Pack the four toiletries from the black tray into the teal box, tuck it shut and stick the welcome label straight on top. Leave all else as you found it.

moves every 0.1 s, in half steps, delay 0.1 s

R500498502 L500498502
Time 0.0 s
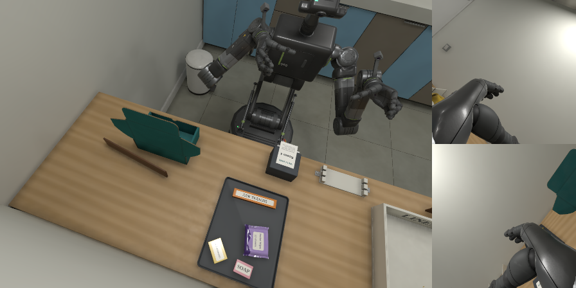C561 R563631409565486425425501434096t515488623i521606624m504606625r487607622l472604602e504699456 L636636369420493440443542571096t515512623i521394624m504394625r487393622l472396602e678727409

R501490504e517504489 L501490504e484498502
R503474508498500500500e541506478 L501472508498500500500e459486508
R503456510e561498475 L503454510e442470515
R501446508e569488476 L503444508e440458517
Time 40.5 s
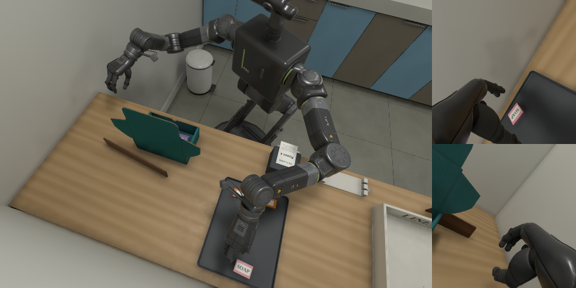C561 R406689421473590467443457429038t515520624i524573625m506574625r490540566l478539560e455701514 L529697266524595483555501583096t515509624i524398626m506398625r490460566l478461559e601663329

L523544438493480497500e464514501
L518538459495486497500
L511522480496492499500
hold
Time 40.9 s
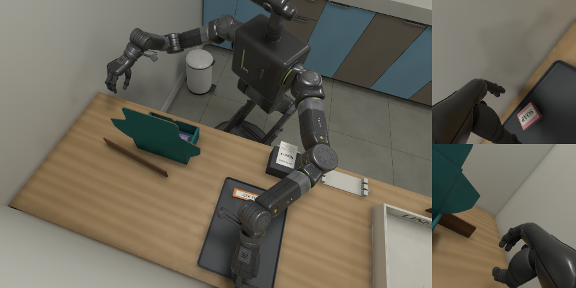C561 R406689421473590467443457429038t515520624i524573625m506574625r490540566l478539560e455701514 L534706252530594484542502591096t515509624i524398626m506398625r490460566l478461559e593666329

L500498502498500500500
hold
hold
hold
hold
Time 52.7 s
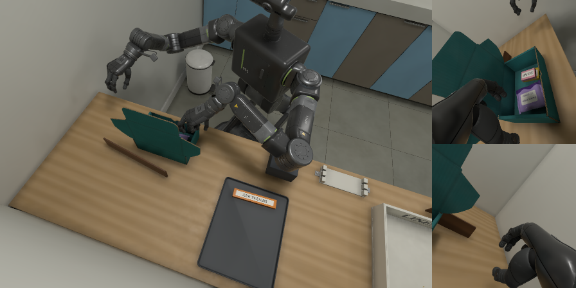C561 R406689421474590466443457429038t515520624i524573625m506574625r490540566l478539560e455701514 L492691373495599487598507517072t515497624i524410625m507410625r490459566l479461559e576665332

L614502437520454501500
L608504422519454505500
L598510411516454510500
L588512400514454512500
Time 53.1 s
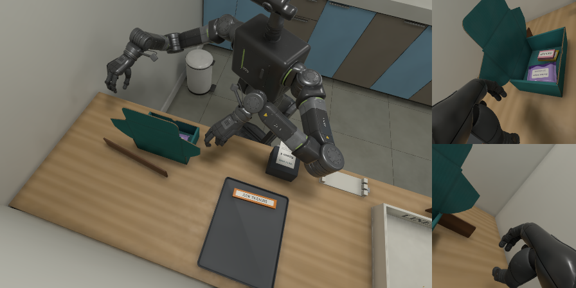C561 R406689421474590466444457429038t515520624i524573625m506574625r490540566l478539560e455701514 L515691360495600500587505549072t515497624i524410625m507410625r490459566l479461559e603666329

L580512397514456512500
L577512394514456512500
L576514396514456512500
L575518402512454514500
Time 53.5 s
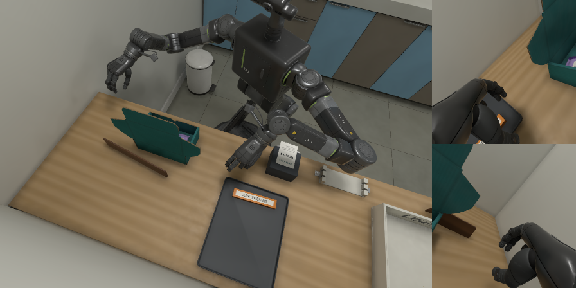C561 R406689421473590467444457429038t515520624i524573625m506574625r490540566l478539560e455701514 L532694339484599507566505575072t515497624i524410625m507410625r490459566l479461559e631666336

L573522408512454514500
L572536423510460513500
L564546440506468511500
L551546460501476510500
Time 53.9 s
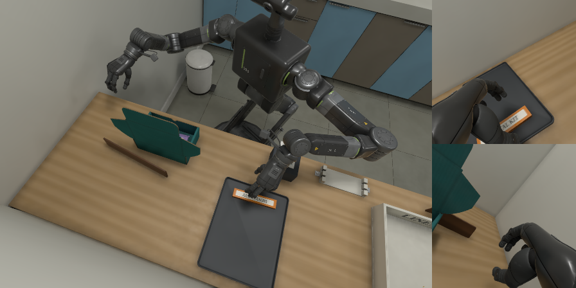C561 R406689421473590467444457429038t515520624i524573625m506574625r490540566l478539560e455701514 L547699320472596509539502592072t515497624i524410625m507410625r490459566l479461559e649662346

L537536474501482506500
L521522489501490504500
L508508497
hold
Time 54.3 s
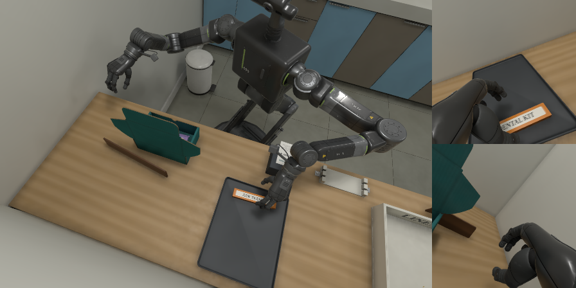C561 R406689421473590467444457429038t515520624i524573625m506574625r490540566l478539560e455701514 L555707313466594507526503596072t515497624i524410625m507410625r490459566l479461559e655658352

hold
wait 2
L496498501
hold
hold
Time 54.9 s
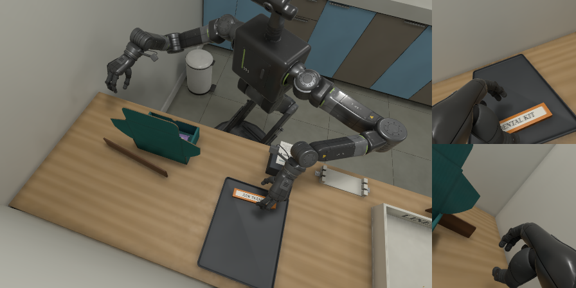C561 R406689421473590467444457429038t515520624i524573625m506574625r490540566l478539560e455701514 L555707313466594506526503596072t515497624i524410625m507410625r490459566l479461559e655658352

L498498502
hold
hold
L496516501t500495500i500506500m500505500
L494538503
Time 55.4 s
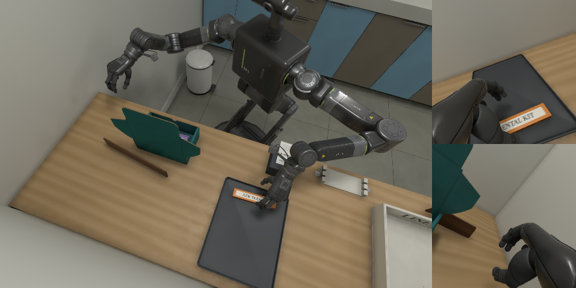C561 R406689421473590467444457429038t515520624i524573625m506574625r490540566l478539560e455701514 L554708313466594506526503596072t515497624i524410625m507410625r490459566l479461559e655659351

L490558503t500495500i500506500m500505500
L490566501t500496500i500505500m500505500
L494558501t500496500m500505500
L498542502t500496500
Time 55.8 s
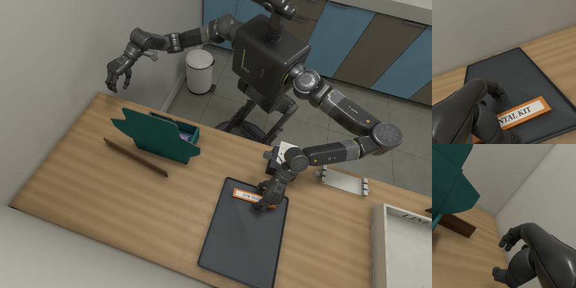C561 R406689421473590467444457429038t515520624i524573625m506574625r490540566l478539560e455701514 L552720313466594507526503596059t515491624i524418625m507416625r490459566l479461559e653661349

L500526502t500496500i500502500
L500518502t500499500i500500501
Lt500497500i500502500m500502500
L500502502t500499500i500499500m499500500
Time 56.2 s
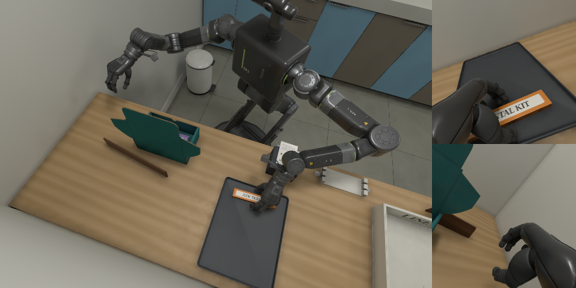C561 R406689421473590467444457429038t515520624i524573625m506574625r490540566l478539560e455701514 L552725313466594506526503596053t515488624i524419626m507419625r490459566l479461559e651662348

L500502502t500499500
Lt500501500
hold
Lt500495500i500506500m500505501
Lt500489500i500512500m500511501
Lt500488500i500512500m500512500
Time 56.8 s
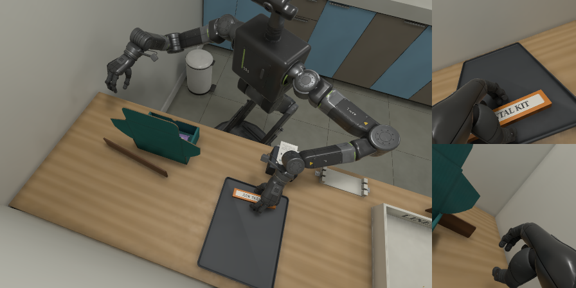C561 R406689421473590467444457429038t515520624i524573625m506574625r490540566l478539560e455701514 L552725313466594506526504596049t515485624i524422625m507420625r490459566l479461559e651662348

Lt500489500i500511500m500513500
Lt500501500i500501500m500506500
Lt500499500i499502500m499500500
Lt501492498i499504499m499502499r500500499l500500499
Lt501484496i499507498m499505498r500500497l501500497
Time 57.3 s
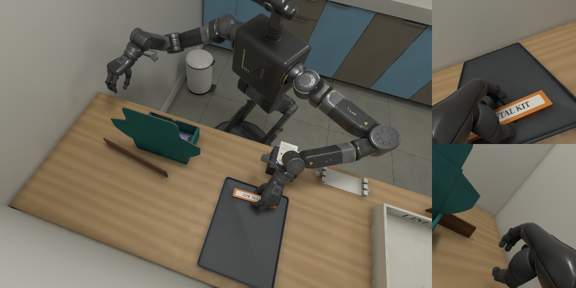C561 R406689421473590467444457429038t515520624i524573625m506574625r490540566l478539560e455701514 L552725313466594506526504596034t515479625i524430626m507430625r490459566l479461559e651662348

Lt502481495i499509497m499508497
Lt501483496r500500497
Li499511498m500509498r500500497l501500497
hold
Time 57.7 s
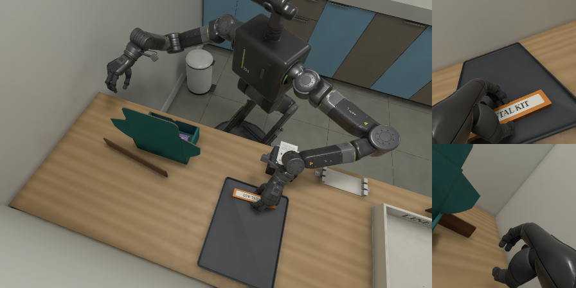C561 R406689421473590467444457429038t515520624i524573625m506574625r490540566l478539560e455701514 L552725313466594506526504596031t515476624i524430625m506430624r490459562l479461556e651662348

Lr500500497
Lt501483496r500500497l500500498
hold
Lm499508498r500499497l500499498
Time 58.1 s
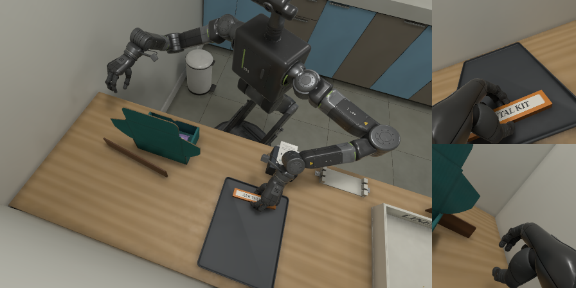C561 R406689421473590467444457429038t515520624i524573625m506574625r490540566l478539560e455701514 L553725313466594506526503596031t515476624i524431626m507430625r490460559l479461554e651662348

hold
L500500502
L500494502
L500486502t502483496r499499499l500499499
L498472502t502485497i499509498m500507498
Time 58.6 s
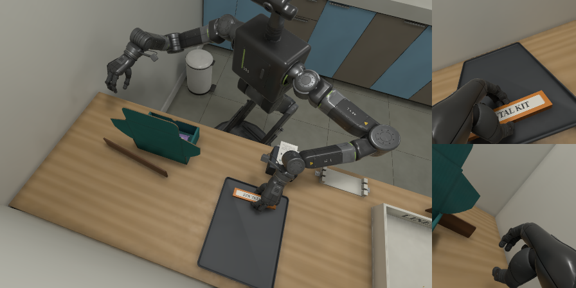C561 R406689421473590467444457429038t515520624i524573625m506574625r490540566l478539560e455701514 L553725314466594506526503596031t515476624i524431626m506430625r491459557l479460552e651662348

L496458503t502488497i499507498m500506498
L489434510498502500500r500499499l500499500
L482416517498504500500
L477410520498506500500
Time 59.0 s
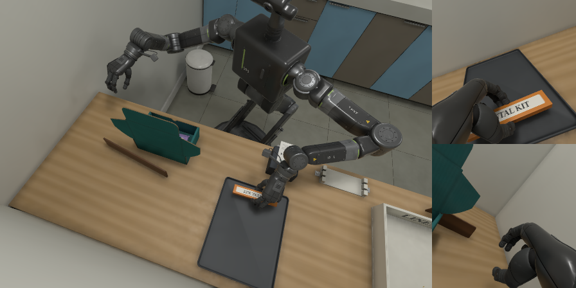C561 R406689421473590467444457429038t515520624i524573625m506574625r490540566l478539560e455701514 L551714315466594506527504596031t515477624i524431625m507430625r490458556l478459551e652661349

L473412522496508501500
L466422529492516503500
L459436536489526508500
L452456541483536511500
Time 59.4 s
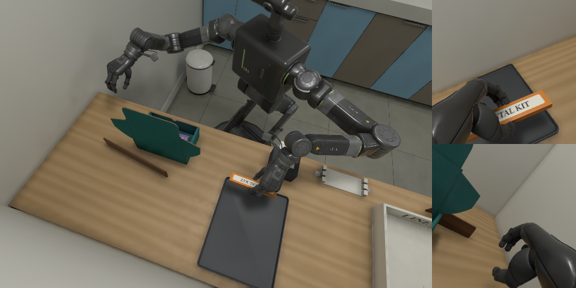C561 R406689421473590467444457429038t515520624i524573625m506574625r490540566l478539560e455701514 L544696321464593505538510592031t515477624i524431625m507431625r490457556l478459551e649661347

L448470544481540511500
L455484539483536511500t501486497
L464488532487528508500t501487498m499505499
L480494517493516505500t501486497
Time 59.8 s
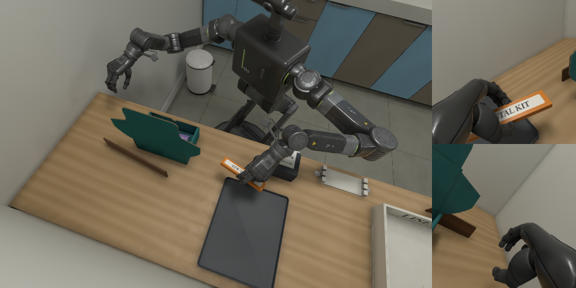C561 R406689421473590467444457429038t515520624i524573625m506574625r490540566l478539560e455701514 L535692328459591504557522579031t515477624i524431625m507431625r490457556l478459551e648662345

Lt501487498
Lt501487497
hold
hold
hold
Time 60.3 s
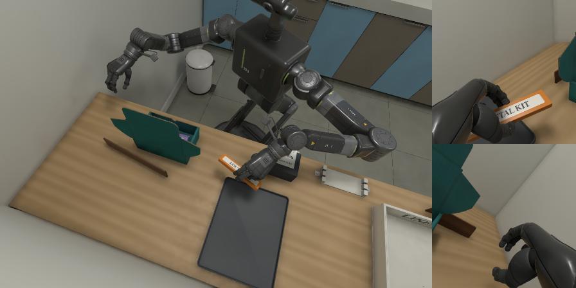C561 R406689421473590467444457429038t515520624i524573625m506574625r490540566l478539560e455701514 L533691329458591504560525576031t515477624i524431625m506430625r490457556l478459551e647663345

hold
B497494506
B492484518
B486472531
B481461541
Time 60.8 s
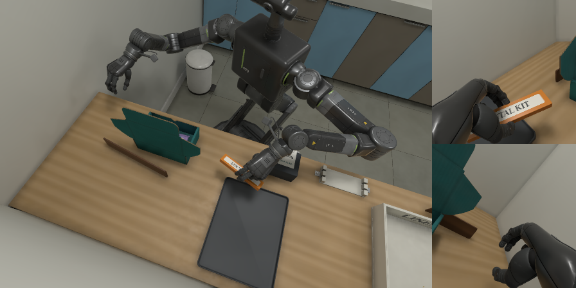C561 R407689419474591466445458428038t515520624i524573625m506574625r490540566l478539560e453701515 L535692330458591503558524578031t515477624i524431625m506430625r490457556l478459551e649663350

B477452550
B475447556
B474444560
B474442562
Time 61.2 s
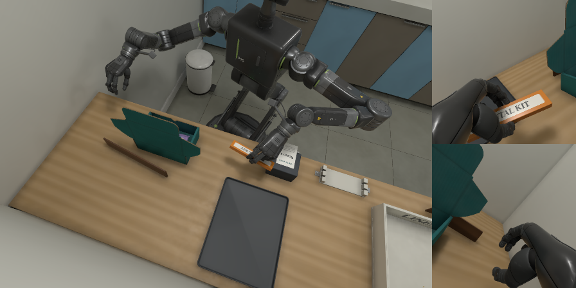C561 R407689419480590462458457420038t515520624i524573625m506574625r490540566l478539560e436701519 L549691352458591496545525586031t515477624i524431625m506430625r490457556l478459551e658663394

B474444560
B476449554
B479456547
B483465538
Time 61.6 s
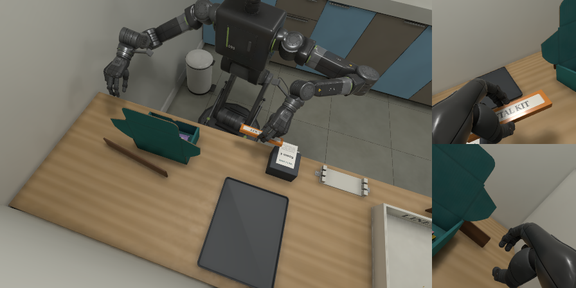C561 R408689416486590459471457414038t515520624i524573625m506574625r490540566l478539560e423701520 L558691373459591489531525592031t515477624i524431625m506430625r490457556l478459551e661663425

B488476527
B493486515
hold
hold
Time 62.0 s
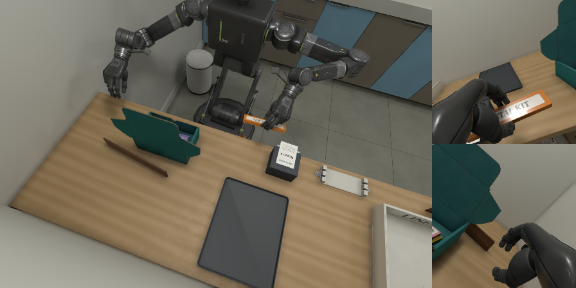C561 R408689415490590458478457412038t515520624i524573625m506574625r490540566l478539560e414701519 L562691385461591485523525594031t515477624i524431625m506430625r490457556l478459551e660663446

L502500498
hold
hold
hold
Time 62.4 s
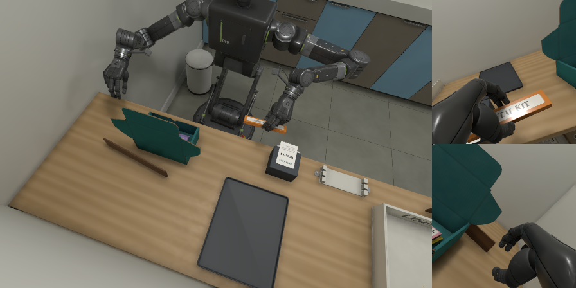C561 R409689414490590459478457412038t515520624i524573625m506574625r490540566l478539560e414701519 L562692384460591486523524594031t515477624i524431625m506430625r490457556l478459551e659663446

hold
hold
L469498498502500500500
L435498497504502499500t500487498m500506498
